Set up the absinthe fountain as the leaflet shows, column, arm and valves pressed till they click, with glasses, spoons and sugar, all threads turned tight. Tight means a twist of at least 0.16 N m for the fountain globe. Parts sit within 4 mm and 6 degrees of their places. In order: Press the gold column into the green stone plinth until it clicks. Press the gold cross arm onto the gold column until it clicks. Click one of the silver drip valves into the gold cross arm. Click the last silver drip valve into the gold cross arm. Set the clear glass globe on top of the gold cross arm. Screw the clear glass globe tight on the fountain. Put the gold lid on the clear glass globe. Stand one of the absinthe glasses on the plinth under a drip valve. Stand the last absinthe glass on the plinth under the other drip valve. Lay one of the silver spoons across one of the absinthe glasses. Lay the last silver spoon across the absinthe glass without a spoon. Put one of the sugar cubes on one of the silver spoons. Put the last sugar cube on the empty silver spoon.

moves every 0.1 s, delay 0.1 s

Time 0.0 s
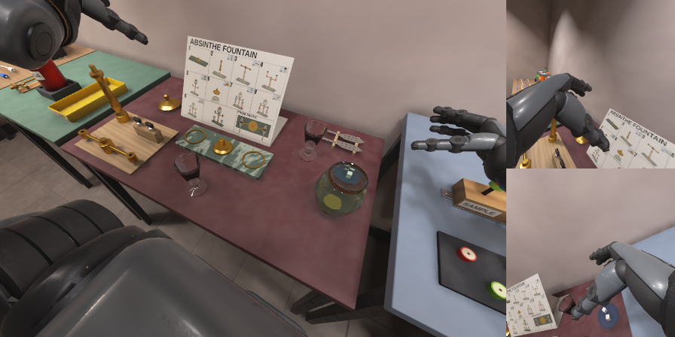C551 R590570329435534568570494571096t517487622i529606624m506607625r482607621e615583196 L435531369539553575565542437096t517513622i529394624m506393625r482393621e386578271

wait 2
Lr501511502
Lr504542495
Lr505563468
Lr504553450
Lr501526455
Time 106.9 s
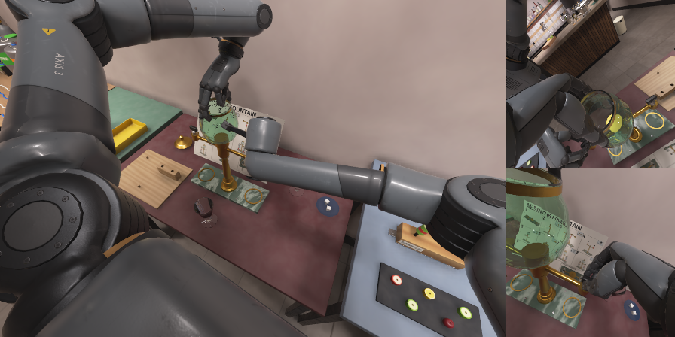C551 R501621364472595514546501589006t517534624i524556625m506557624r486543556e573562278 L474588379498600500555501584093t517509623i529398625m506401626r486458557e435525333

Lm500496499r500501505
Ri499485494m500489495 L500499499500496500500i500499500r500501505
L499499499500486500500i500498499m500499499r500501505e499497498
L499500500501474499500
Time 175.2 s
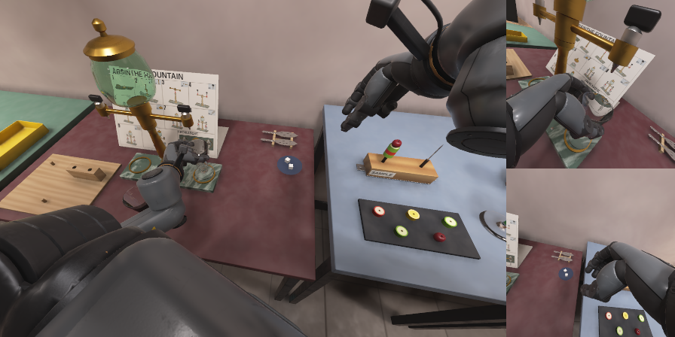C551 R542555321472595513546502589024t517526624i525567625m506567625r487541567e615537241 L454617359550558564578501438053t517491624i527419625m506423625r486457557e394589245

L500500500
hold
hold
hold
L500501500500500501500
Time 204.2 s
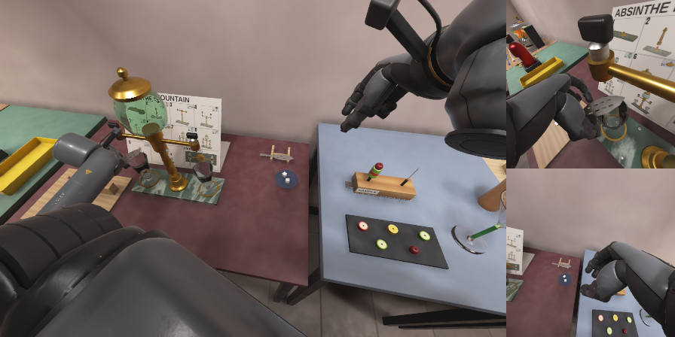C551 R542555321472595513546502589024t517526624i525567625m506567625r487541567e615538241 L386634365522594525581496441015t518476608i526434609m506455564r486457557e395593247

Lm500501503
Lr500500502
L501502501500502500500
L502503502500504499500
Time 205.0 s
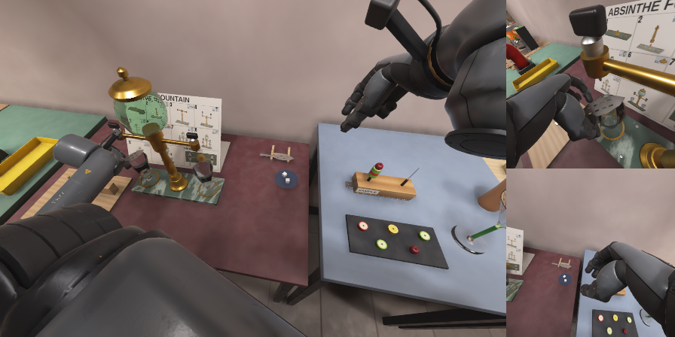C551 R542555321472595513546502589024t517526624i525567625m506567625r487541567e615538241 L387636366525594523577496436014t518476608i526434610m506456567r487458560e395593248

L503505502
L504506503
L504505503
L502503502
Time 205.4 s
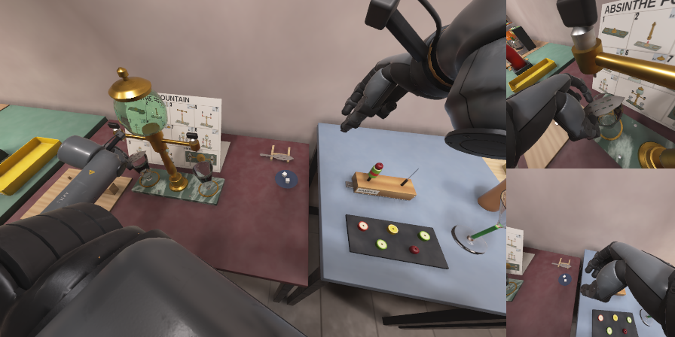C551 R542555321472595513546502589024t517526624i525567625m506567625r487541567e615538241 L388638367525594523576496435014t518476608i526434610m506456567r487458560e395594249

hold
L500502500
Li500504498
hold
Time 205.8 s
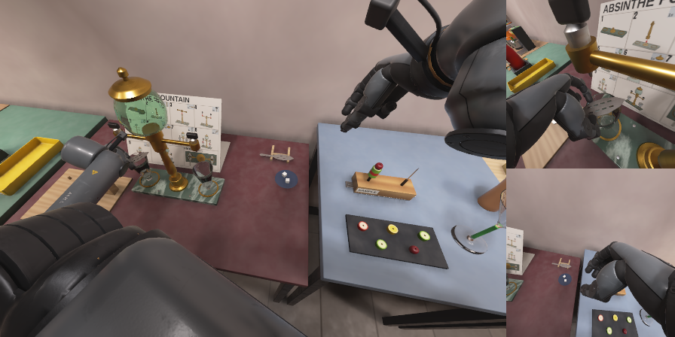C551 R542555321472595513546501589024t517526624i525567625m506567625r487541567e615538241 L388639368525594523576496435014t518476608i526434610m506456567r487458560e396594250

Lt501498499i500505498
Lt501497499m500500499r500500499
hold
Lt500499499i500502499
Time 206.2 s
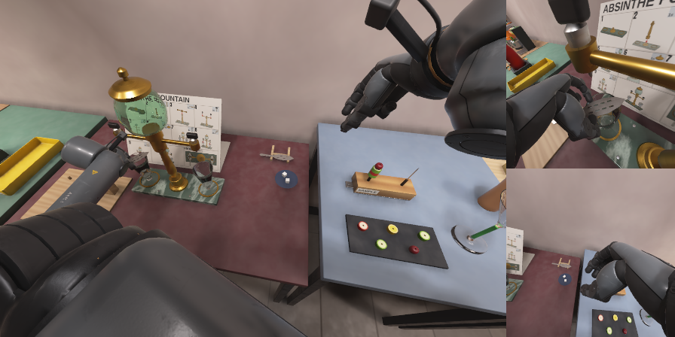C551 R542555321472595513546502589024t517526624i525567625m506567625r487541567e615538241 L388639368525594523576496435014t518476608i526434610m506456567r487458560e396594250

Lt500501500i500499500m500500501r500500501
Lt500502500i500498500m500500501r500500501
Lt500503500i500498500
Lt500504500i501497500
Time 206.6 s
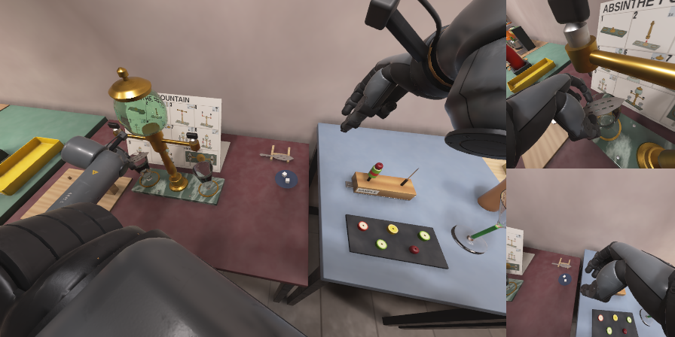C551 R542555321472595513546502589024t517526624i525567625m506567625r487541567e615538241 L388639368525594523576496435015t518476607i526433609m506456567r487458560e396594250

Lt500505500i501495500
Li501495501
Lt499503501i500495501
L500501500t499502501
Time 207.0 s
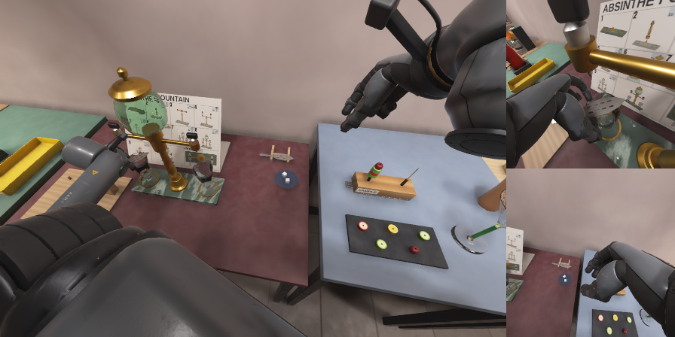C551 R542555321472595513546502589024t517526624i525567625m506567625r487541567e615538241 L388639368525594523576496435022t518481607i526430609m506456567r487458560e396594250

L500500500i500496501
L496495497
L492489494500502500500t500495500i500502500m500500508r500502507
L490486493501507500500t500489500i500506499
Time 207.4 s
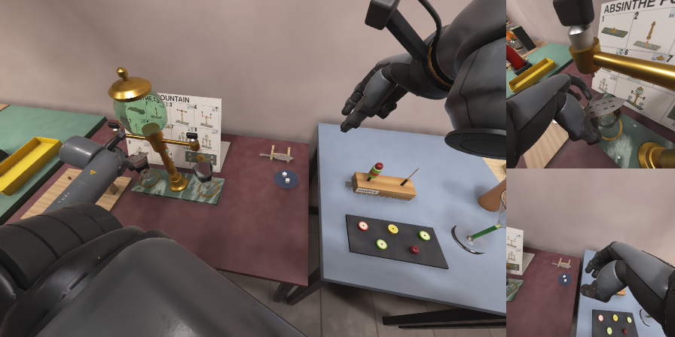C551 R542555321472595513546502589024t517526624i525567625m506567625r487541567e615538241 L387638366525594522576496435025t517483608i526426610m506456567r487458560e396594249

L490486494502513501500
L490489496504517502500i500506500
L491492499504518502500t500501500i500505500e493485493
L491494500504518502500e498496496
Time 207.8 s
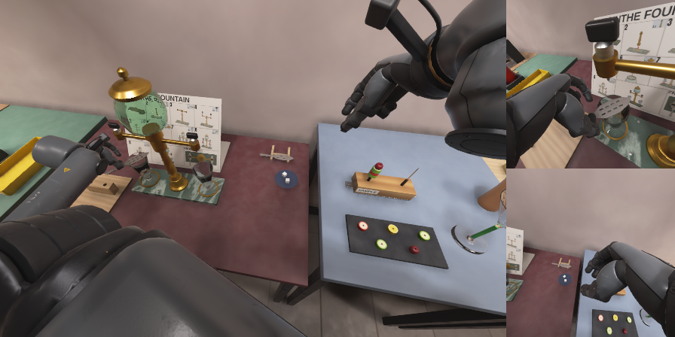C551 R542555321472595513546502589024t517526624i525567625m506567625r487541567e615538241 L383632364527594521561500421011t517472608i526433609m506456575r487460567e392587245

L491494500505519502500t500501500e501503499
L491495499505519502500t500497500i500501500e501502500
L492495499505518502500t500499499i500502499e501503503
L492496499505518502500t500497498i499505498m500500498r500500498e499500504
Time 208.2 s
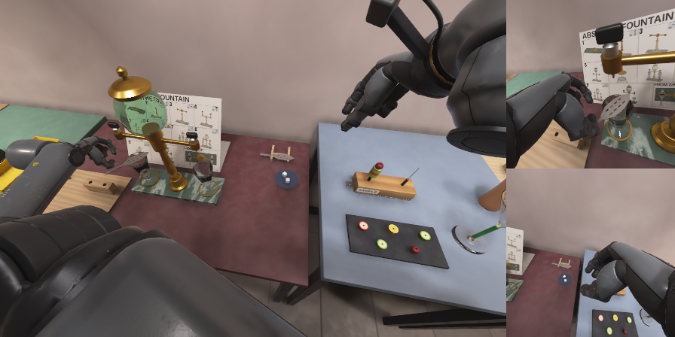C551 R542555321472595513546502589024t517526624i525567625m506567625r487541567e615538241 L380630364530593519537507407010t517473608i526436609m506456575r487460567e392586244

L492497499505518503500t500500499i500501500m500501500r500499500e496496505
L493496499505518503500t500498500i500502500m500500499r500500499e496495507
L493496499505518502500t500500501i500497501m500500501r500500501
L494496499506519502500
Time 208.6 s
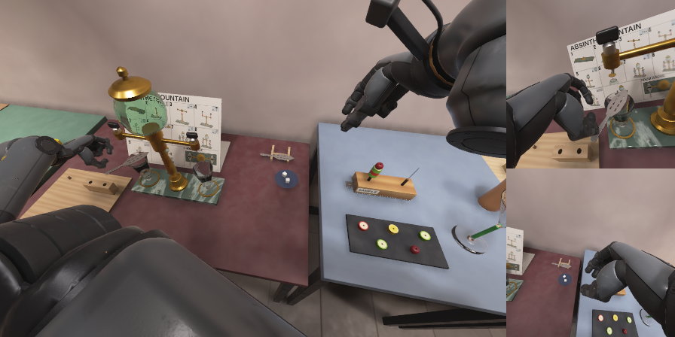C551 R542555321472595513546502589024t517526624i525567625m506567625r487541567e615538241 L377628364532593518511515402007t517471607i525439608m506456574r487460566e391585247

L494497499506519503500
L495497500506518503500
L495497500506518503500
L496498499506518503500
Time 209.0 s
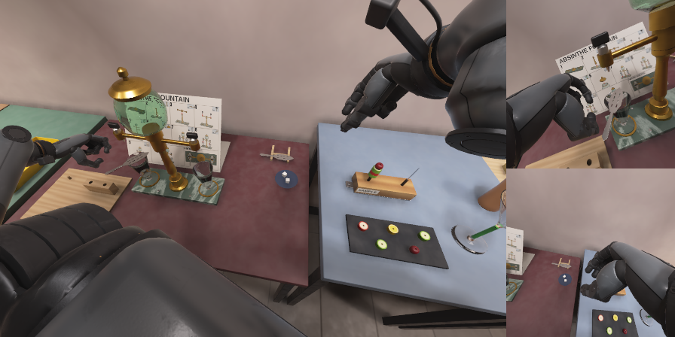C551 R542555321472595513546502589024t517526624i525567625m506567625r487541567e615538241 L374627364533593517484524404009t517471608i525436609m506456575r487460566e390587252

L496498500506518503500
L497498500506518503500
L497498500506517503500
L497498499506517503500
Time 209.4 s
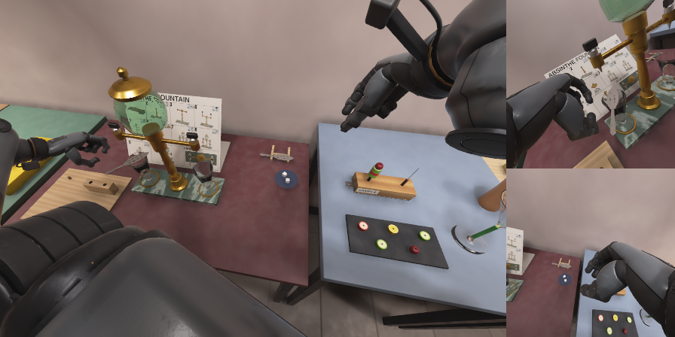C551 R542555321472595513546502589024t517526624i525567625m506567625r487541567e615538241 L373626364534592517458531415009t517471608i525436609m506456575r487460566e390588261

L498499499506518503500
L499499500506518503500
L500499500506517503500
L500499500506517503500e498490521
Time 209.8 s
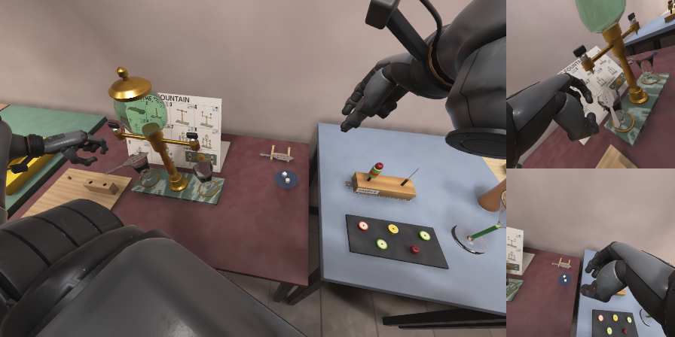C551 R542555321472595513546501589024t517526624i525567625m506567625r487541567e615538241 L372626363535592517436536432009t517471608i525436609m506456575r487460566e390586270

L501500500506518504500
L501499500507518504500
L502500500507517503500
L502500500506517503500
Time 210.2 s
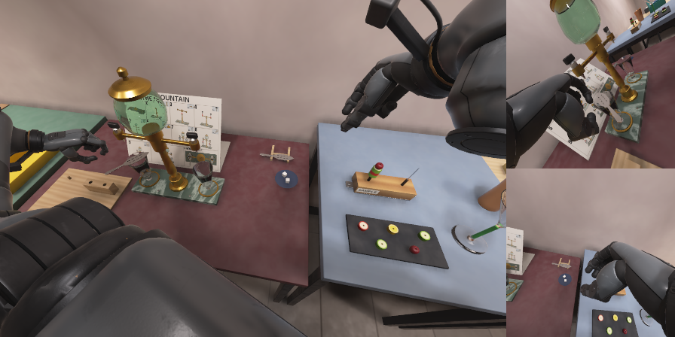C551 R542555321472595513546501589024t517526624i525567625m506567625r487541567e615538241 L373626363535592517419539455009t517471608i525436609m506456575r487460566e390583279

L503500500506517504500
L503500500506517504500
L504500500506517504500
L505500500506517504500
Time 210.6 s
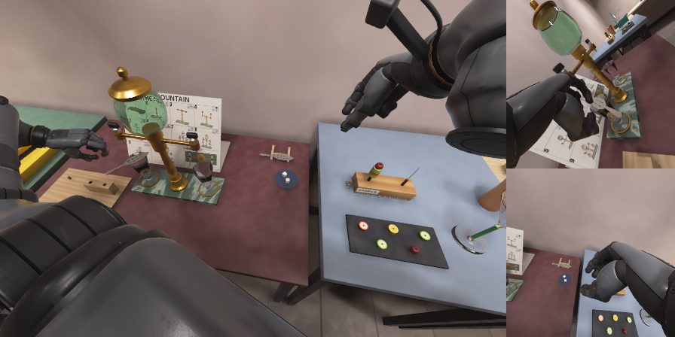C551 R542555321472595513546501589024t517526624i525567625m506567625r487541567e615538241 L374626363534592517409537481009t517471608i525436609m506456575r487460566e391580288

L505501500506518504500e504489516
L506501500506518504500e502487514
L506501500507517504500e502490510
L507501500507517504500e501491507
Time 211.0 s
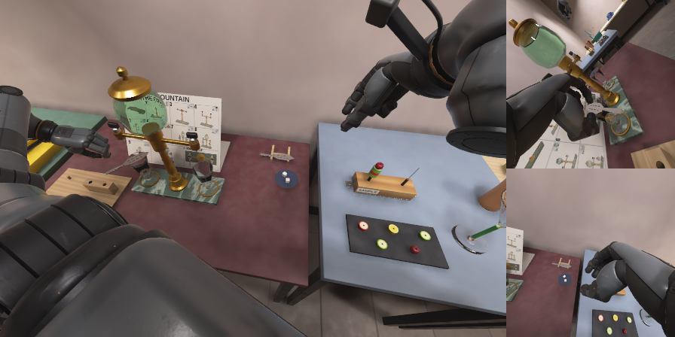C551 R542555321472595513546502589024t517526624i525567625m506567625r487541567e615538241 L377626364534593517406532509009t517471608i525436609m506456575r487460566e393575295

L508501500506517504500e500490506
L508502500506517505500e499492504
L509502500506517505500e498492503
L510501500506517504500e498492500
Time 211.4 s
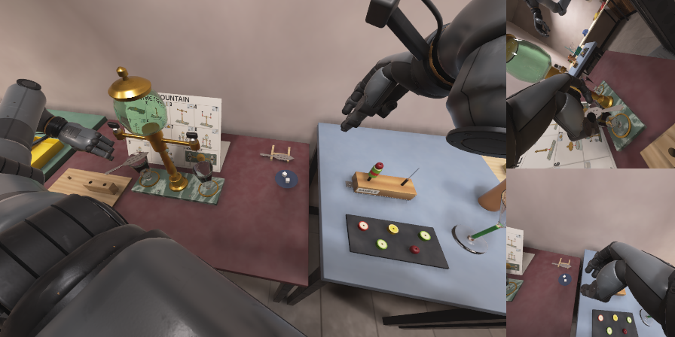C551 R542555321472595513546501589024t517526624i525567625m506567625r487541567e615538241 L380627364532593518410524536009t517471608i525436609m506456575r487460566e393572298

L510501499506517504500e497491499
L509502499505515503500e499493498
L507501499504511503500
L504501500
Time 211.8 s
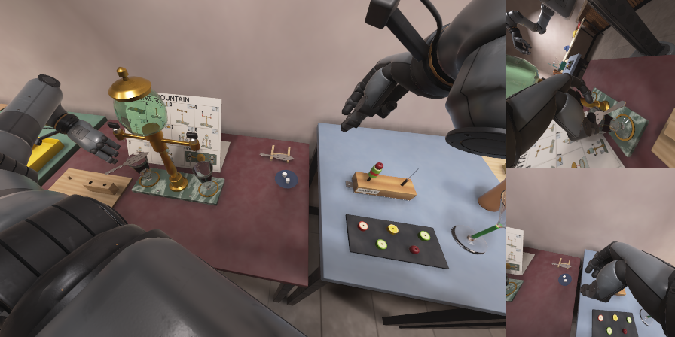C551 R542555321472595513546502589024t517526624i525567625m506567625r487541567e615538241 L384628364531593518420516557009t517471608i525436609m506456575r487460566e392569298

L501500500501502500500
hold
hold
L501504500
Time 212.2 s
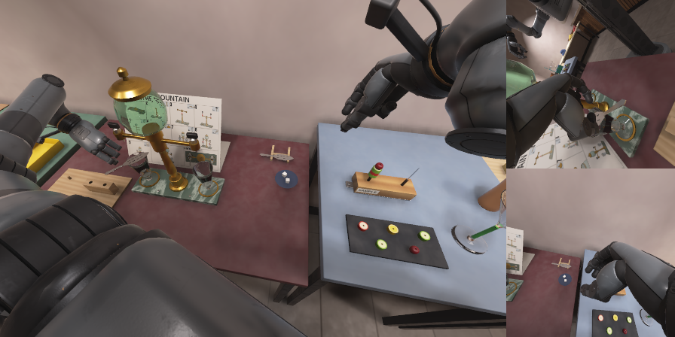C551 R542555321472595513546502589024t517526624i525567625m506567625r487541567e615538241 L385628364531593519421514560009t517471608i525436609m506456575r487460566e392568297

L502510500
L503518500499499500500
L503522500
L503520500
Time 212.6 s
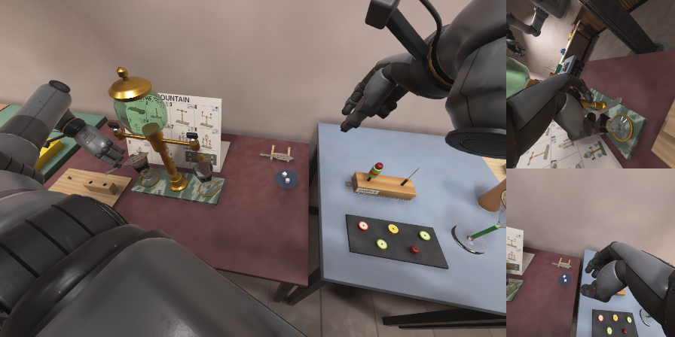C551 R542555321472595513546502589024t517526624i525567625m506567625r487541567e615538241 L386634364531593518421515559009t517471608i525436609m506456575r487460566e393571298

L502514500
hold
L500501500500500501500
hold
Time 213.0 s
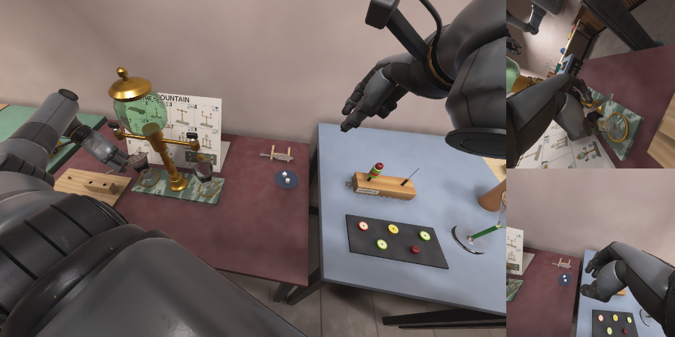C551 R542555321472595513546502589024t517526624i525567625m506567625r487541567e615538241 L386639364531593518421515559009t517471608i525436609m506456575r487460566e395574299

Lt500494500i500505500
hold
Lt500495500i500505500
Li500505500
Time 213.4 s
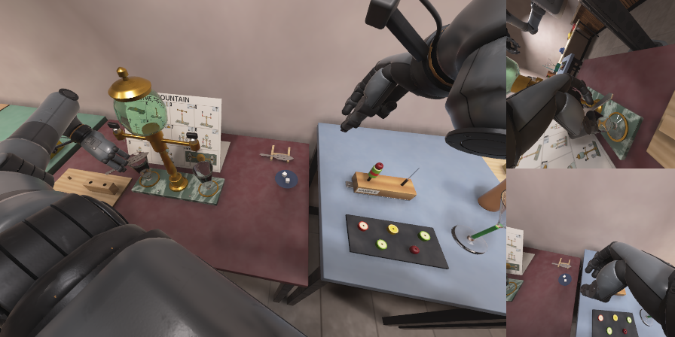C551 R542555321472595513546502589024t517526624i525567625m506567625r487541567e615538241 L386639364531593518421514559002t517467608i525440609m506456575r487460566e394574299

Lt500499500i500505500
Lt500498500i500505500
Lt500497500i500505500
Lt500496500i500505500
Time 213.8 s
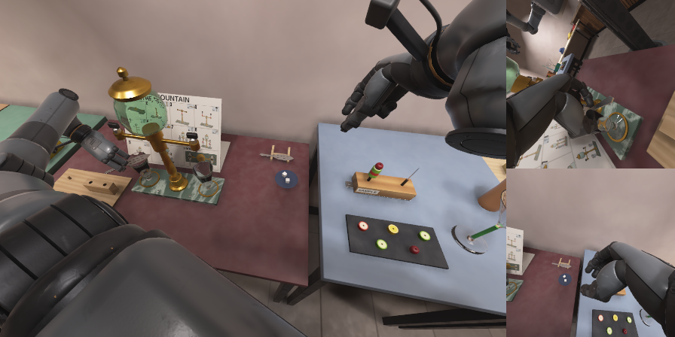C551 R542555321472595513546502589024t517526624i525567625m506567625r487541567e615538241 L386639364531593518421514559000t517465608i525446609m506456575r487460566e394574299

Lt500499499i500501499
Lt501497498i500503497m500500497r500500498
Lt501497497r500500497
Lt501495498i500505498m500500497
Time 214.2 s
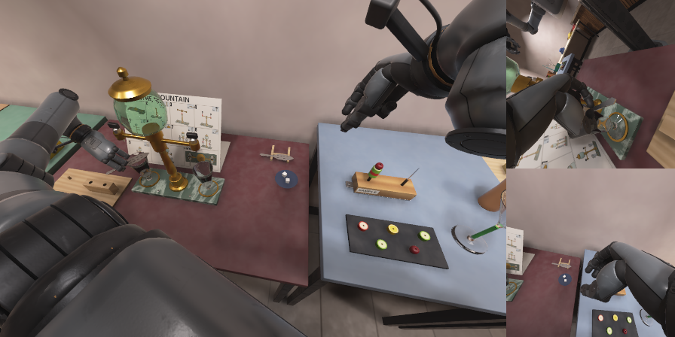C551 R542555321472595513546502589024t517526624i525567625m506567625r487541567e615538241 L386639364531593518421514559000t517464608i524447609m506456573r487460566e394574299

Lm500500497r500500497
Lm500500497r500500497
Lm500500497
L501500499500498500500m500500497r500500497
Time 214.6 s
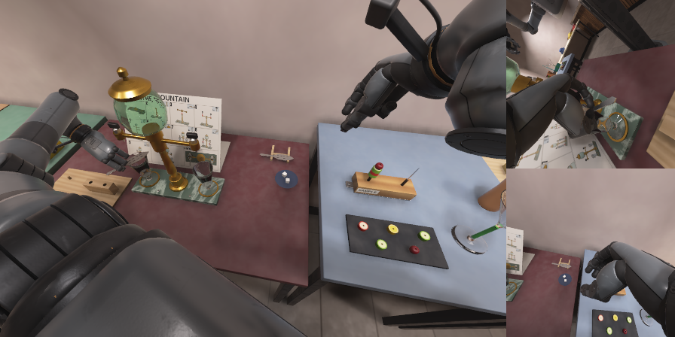C551 R542555321472595513546502589024t517526624i525567625m506567625r487541567e615538241 L386639364531593518421514559000t517464608i524447609m506456570r487460562e394574299

L501500499500496500500
L502500498500492500500m500500497r500499498
L505500497500487500500
L506500496500484500500e486496471
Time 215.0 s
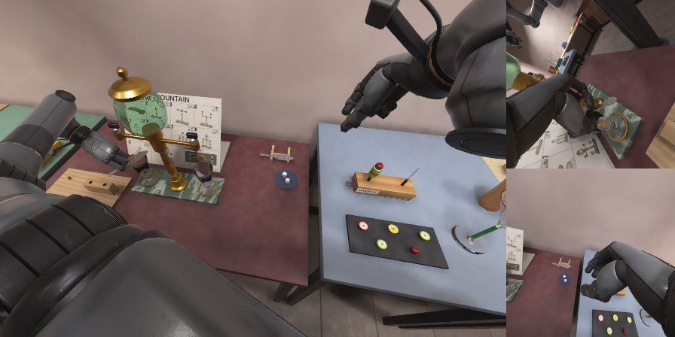C551 R542555321472595513546502589024t517526624i525567625m506567625r487541567e615538241 L387639363528594521416514552000t517464608i524447610m506456566r487459559e393574296

L506500496500483500500r500499499
L506500497501483500500
L506500497501483500500
L505500497500483499500
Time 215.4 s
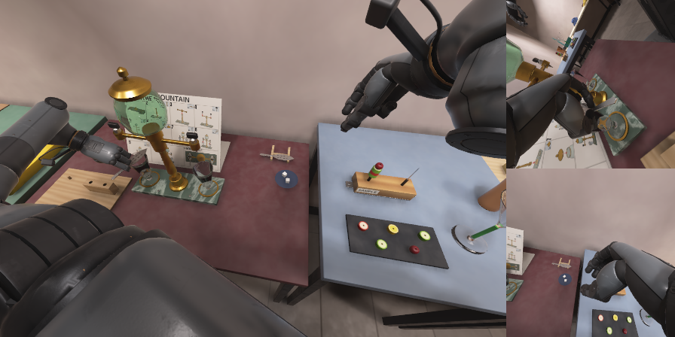C551 R542555321472595513546502589024t517526624i525567625m506567625r487541567e615538241 L389638362521594528405513529000t517464608i524447609m506456565r487458558e387572284

L505499497500483499500
L506499497500483500500e494496474
L506500497500483500500e495494474
L505499497501486500500
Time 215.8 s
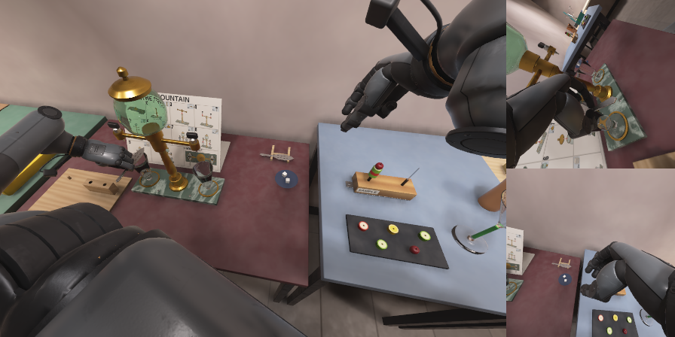C551 R542555321472595513546502589024t517526624i525567625m506567625r487541567e615538241 L391638361514594532401513504000t517464608i524447609m506456565r487458558e384572272

L504499498501490500500
L502499499500494500500
L501500500
hold
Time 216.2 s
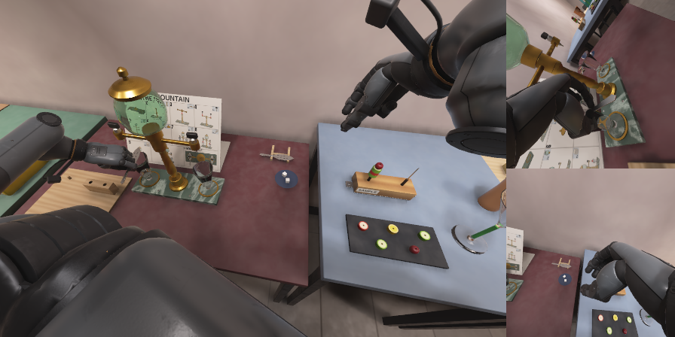C551 R542555321472595513546502589024t517526624i525567625m506567625r487541567e615538241 L392637361509594534401513491000t517464608i524448609m506456565r487458558e383570265

hold
hold
L500500499500503500500
L500500499500505500500
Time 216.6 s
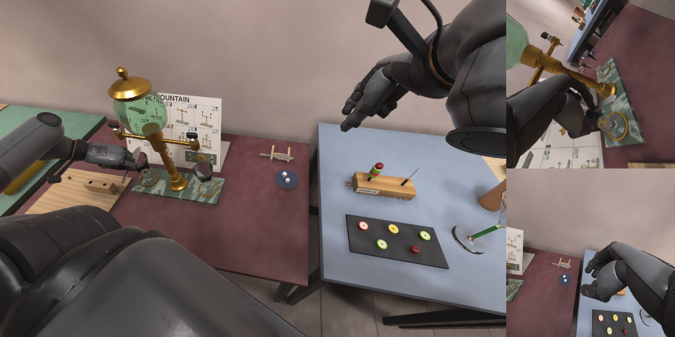C551 R542555321472595513546502589024t517526624i525567625m506567625r487541567e615538241 L392638361509594534401513491000t517464608i524448609m506456565r487458558e383570265

L500499500500506500500
L500499501500506500500
L500500500500504500500
L500500500500502500500
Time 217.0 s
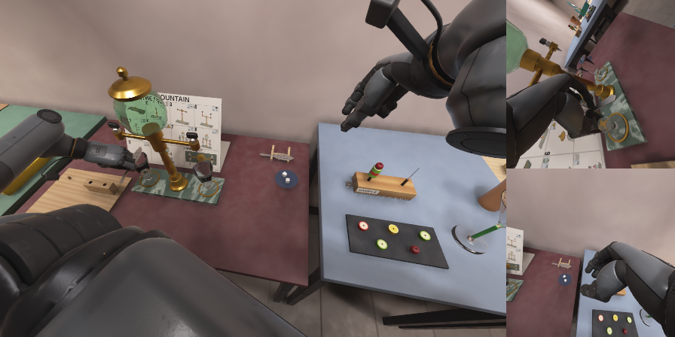C551 R542555321472595513546502589024t517526624i525567625m506567625r487541567e615538241 L392637361512594533401513500000t517464608i524448609m506456565r487458558e384571267

hold
hold
hold
Lt501498499i500502499
Lt500500501i500501500
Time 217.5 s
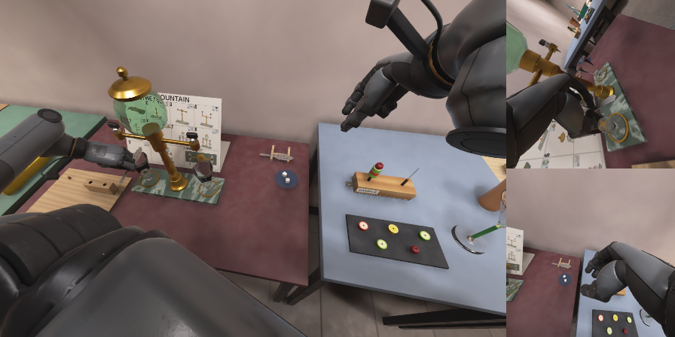C551 R542555321472595513546502589024t517526624i525567625m506567625r487541567e615538241 L392638361513594533401513501000t517464608i524448609m506456565r487458558e384571268

Lt500501500i500499500
Lt500502500i500498500
Lt500503500i500497500
Lt500504500i500496500
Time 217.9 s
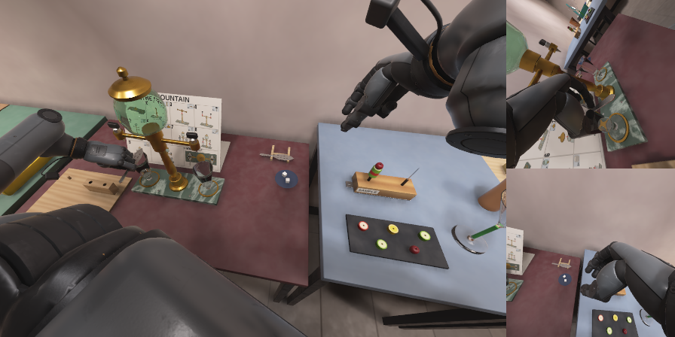C551 R542555321472595513546502589024t517526624i525567625m506567625r487541567e615538241 L392637361513594533401513501000t517465608i524447609m506456565r487458558e384571268

Lt500508500i501490500m500500504r500501503
Lm500500506r500501505
Lt500503499m500500507r500501505
Lt500499499m500500505r500501505
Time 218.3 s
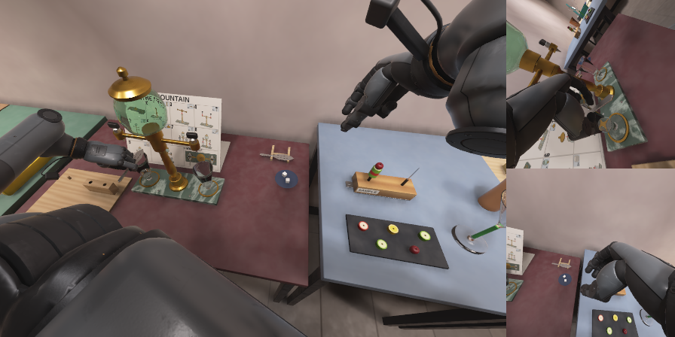C551 R542555321472595513546502589024t517526624i525567625m506567625r487541567e615538241 L392638361513594533401513501008t517472608i525438609m506456569r487459561e384571268

L499496499m500500504r500501504
L498490498
L497485496
L495484492
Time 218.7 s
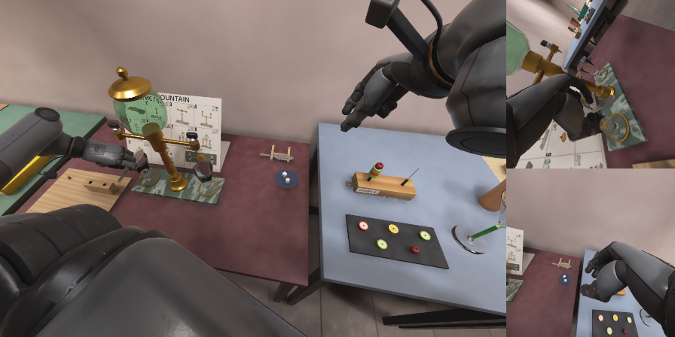C551 R542555321472595513546502589024t517526624i525567625m506567625r487541567e615538241 L392636360513594533401513501009t517471607i525436609m506456574r487460566e383570267

L493485489500501501500e499498489
L490485488500500502500e501506487
L487482494e503512493
L483477504500499499500
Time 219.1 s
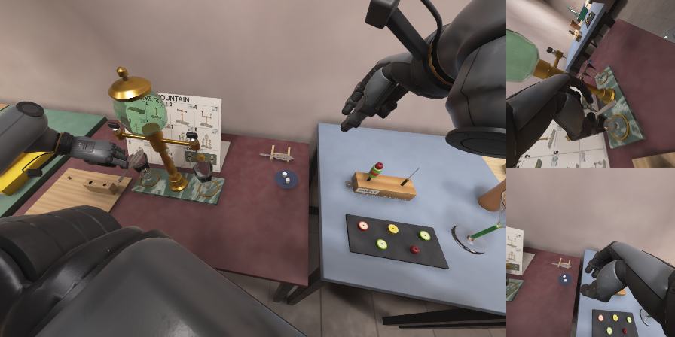C551 R542555321472595513546502589024t517526624i525567625m506567625r487541567e615538241 L388629356511594533401512501009t517471607i525436609m506456575r487460566e383570263

L483477512
L487483514500500499500
L492490510
L497495505
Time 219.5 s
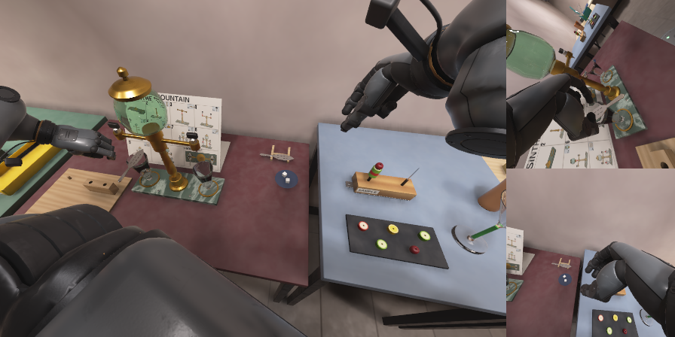C551 R542555321472595513546502589024t517526624i525567625m506567625r487541567e615538241 L382620360512594533401513500009t517471607i525436609m506456575r487460566e383571267

L500498501500501500500
hold
hold
R500498500 L500498500
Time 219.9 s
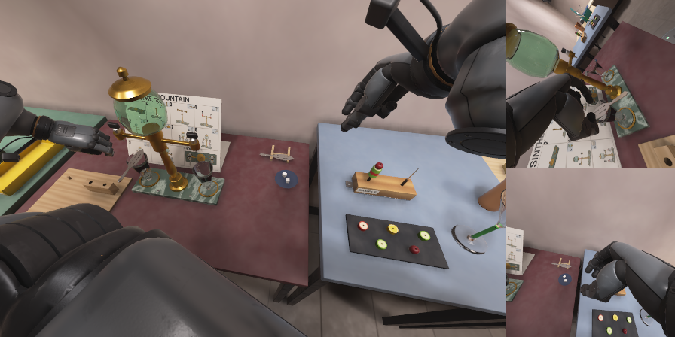C551 R542555321472595513546502589024t517526624i525567625m506567625r487541567e615538241 L381619361513594533401513501009t517471607i525436609m506456575r487460566e383570269

R500491500e500491500 L500492500e500490500
R500482500e500482500 L500483500e500481500
R501477499e500478500 L500478499e500477500
R501479499e500479499 L500478499e500478499
